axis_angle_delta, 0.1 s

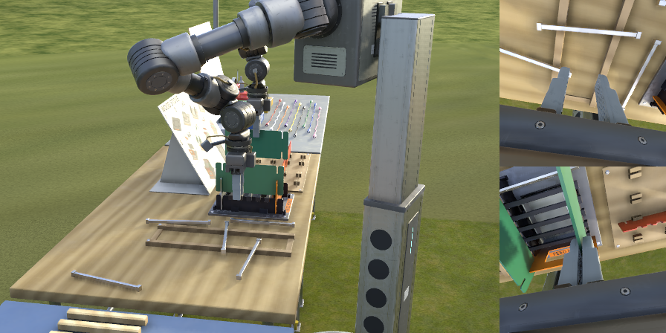R 366 -50 214, 0 0 -100, 32 -95 0, 2. L 226 301 146, 0 0 -100, 35 -94 0, 33. Base. Camera -553 1608 708, 47 -83 -31, -87 -50 1

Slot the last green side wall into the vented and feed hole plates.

right position: -0.4 0.6 -0.2; rotation: 0.01 -0.01 1.00 1.6; gripper: 0.0
left position: 0.0 -0.1 0.0
